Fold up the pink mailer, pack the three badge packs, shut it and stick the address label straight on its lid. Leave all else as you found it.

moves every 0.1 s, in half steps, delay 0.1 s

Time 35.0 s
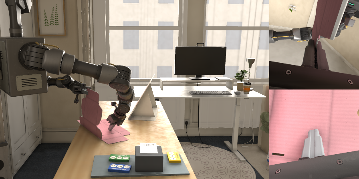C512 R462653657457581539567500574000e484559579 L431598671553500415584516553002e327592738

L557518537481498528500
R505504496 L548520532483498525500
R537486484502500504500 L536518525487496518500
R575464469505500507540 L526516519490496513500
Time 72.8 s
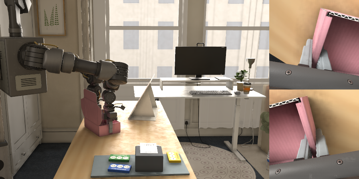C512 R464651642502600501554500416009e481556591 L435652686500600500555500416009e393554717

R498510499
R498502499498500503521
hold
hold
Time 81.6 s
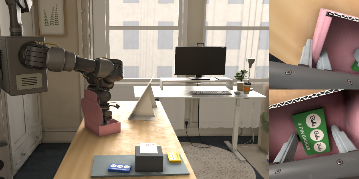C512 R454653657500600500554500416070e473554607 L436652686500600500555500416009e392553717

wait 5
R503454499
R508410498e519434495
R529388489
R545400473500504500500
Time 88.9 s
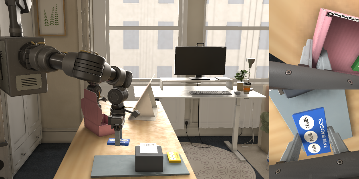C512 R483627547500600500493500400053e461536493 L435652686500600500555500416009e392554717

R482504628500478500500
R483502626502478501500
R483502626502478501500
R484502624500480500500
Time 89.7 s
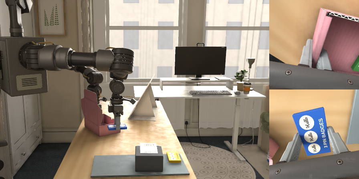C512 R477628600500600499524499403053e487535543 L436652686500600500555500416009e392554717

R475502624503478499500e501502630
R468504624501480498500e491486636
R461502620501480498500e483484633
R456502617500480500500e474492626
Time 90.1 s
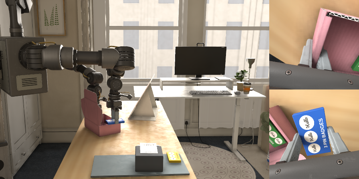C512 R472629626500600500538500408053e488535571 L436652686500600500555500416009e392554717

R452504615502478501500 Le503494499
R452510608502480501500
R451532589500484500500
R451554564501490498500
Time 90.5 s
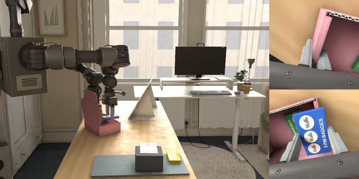C512 R463631649500600500551500414053e482535596 L436652686500600500555500416009e392553717

R456572537
R468574516
R481566501
R494548499502500501517
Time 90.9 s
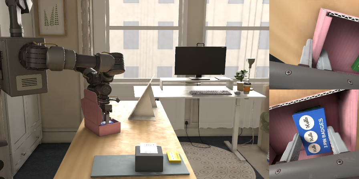C512 R455645657500600500554500416053e475545608 L436652686500600500555500416009e392553717

R499528497
hold
hold
hold
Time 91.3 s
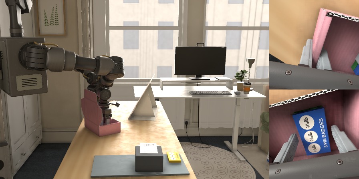C512 R454650656500600500554500416070e474550608 L436652686500600500555500416009e392553717

hold
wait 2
R504454500
R514410499
R540398486501496498500
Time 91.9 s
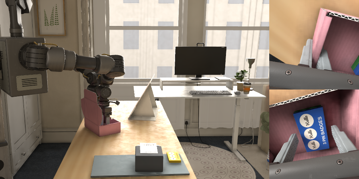C512 R455644657500600501554501416070e475548607 L436652686500600500555500416009e392553717

R567416464501490498500
R582448438504484498500
R586478418506476497500
R589494406508472498500
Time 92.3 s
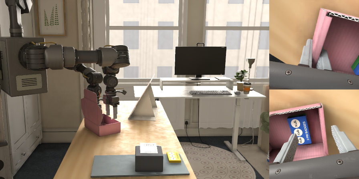C512 R468630647502600503561501421070e482535596 L435652686500600500555500416009e392553717

R586496406508472498500
R584496405507472495500
R583498407507472495500
R586498406509472496500
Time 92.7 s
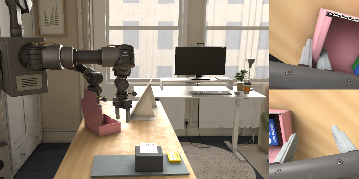C512 R486629627503600509576503435070e488533570 L436652686500600500555500416009e392553717

R589498406509472496500e498490388
R586496406507472495500
R585496408507472495500
R583496407509472496500
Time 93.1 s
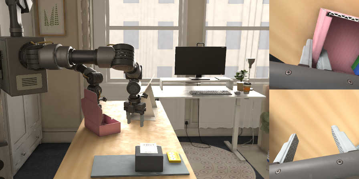C512 R504628607504599515588504452070e488531547 L436652686500600500555500416009e392553717

R586496406509472496500
R586496406507472495500
R585498408508472493500
R585498408508472493500e492494470
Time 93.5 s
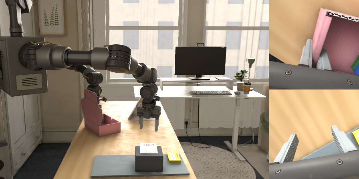C512 R521628588503597522596504471070e485532531 L436652686500600500555500416009e392553717

R585496408507470495500e499502490
R588494407507470495500e502514508
R581506411507474495500
R568536426506478497500
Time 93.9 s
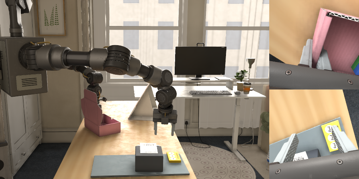C512 R539627568501596529600502492070e484533528 L436652686500600500555500416009e392553717

R548562449505484496500
R524552475502490497500
R508524491
hold
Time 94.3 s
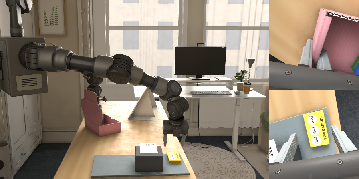C512 R547636559499595532600500502070e486543538 L436652686500600500555500416009e392553717

hold
hold
hold
R502536501497502501500
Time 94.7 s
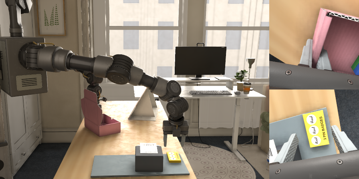C512 R547636559499595531600500502070e486543538 L436652686500600500555500416009e392553717

R502570501
R500578500
R500558500 L500500500
R500532500
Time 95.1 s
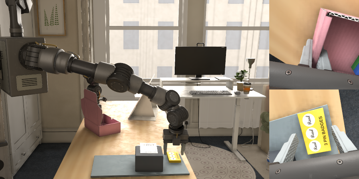C512 R547648559499595530600501501070e485553544 L436652686500600500555500416009e392553717

R499512502
hold
R500500500501500498460
R501500498500500500460
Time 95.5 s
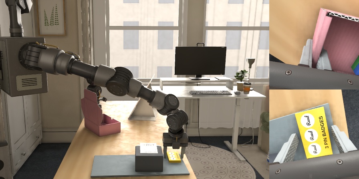C512 R547651559499595530600500501070e485557546 L436652686500600500555500416009e392553717

R500498500500500500460
R499498502500500500460
R500500500500500500490
R498500499500500500490
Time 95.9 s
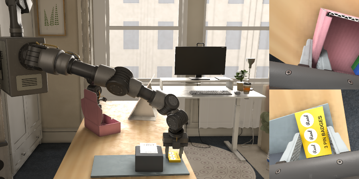C512 R547651559500595531600500501053e485557546 L436652686500600500555500416009e392553717

R500500500500500500490
hold
hold
hold
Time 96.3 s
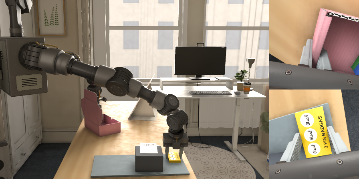C512 R547651559499595530600500501053e485557546 L436652686500600500555500416009e392553717

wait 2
R500448500
R498398503
R485374514500498500500
R466394531499494502500
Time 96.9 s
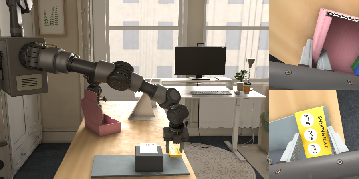C512 R548641559500595531600500501053e486547540 L436652686500600500555500416009e392553717

R444432558499490502500
R424472583499486502500
R414496594500484500500
R413500595502484501500
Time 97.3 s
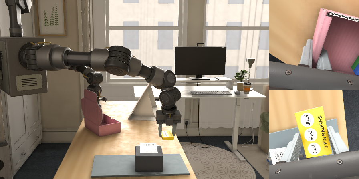C512 R537627570498595530600500507053e484533530 L435652686500600500555500416009e392553717

R413502595502484501500
R414502594502484501500
R413502595502484501500
R411502594500484500500
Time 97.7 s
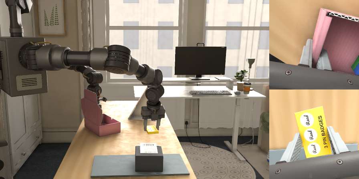C512 R520627590495595530598500518053e484532530 L436652686500600500555500416009e392553717

R413500595500484500500
R413500595499484502500e514498559 Le501500498
R413502595501484503500e513496570
R413504595500484500500
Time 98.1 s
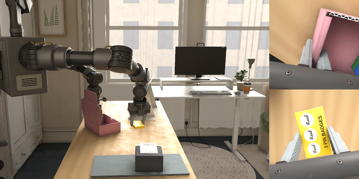C512 R502628610491595529596500529053e487533539 L436652686500600500555500416009e392553717

R414502594500484500500
R411502594500484500500
R415502592502486501500
R414502594502484501500
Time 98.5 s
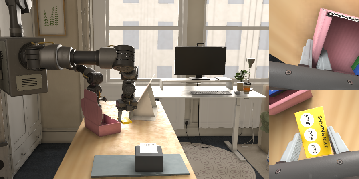C512 R484628630488595527592500540053e489533556 L436652686500600500555500416009e392553717

R414502594500484500500
R413504591500486500500e485506607
R419520580500488500500e479512596
R425538566500490500500
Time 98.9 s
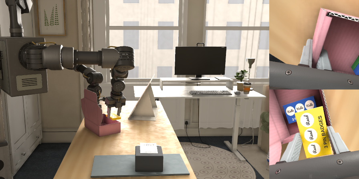C512 R467629649485595526587500550053e487535577 L436652686500600500555500416009e392553717

R439558539
R457566519
R476562505
R491548499502500501517
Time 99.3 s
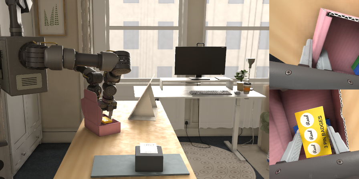C512 R454640659484595525584500554053e483543591 L435652686500600500555500416009e392553717

R498526499
R501510498
hold
hold
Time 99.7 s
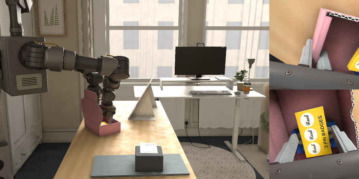C512 R453647659483595526584500554070e482549591 L436652686500600500555500416009e392553717

hold
R517458491
R535418479500500500474
R554404466505506507500
R561416454511514518500
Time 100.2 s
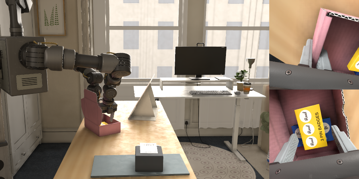C512 R456638657484595526584500554070e484543587 L436652686500600500555500416009e392553717

R565430438518524529500
R559444425525530537500
R545454417533528540500
R527462416541518537500
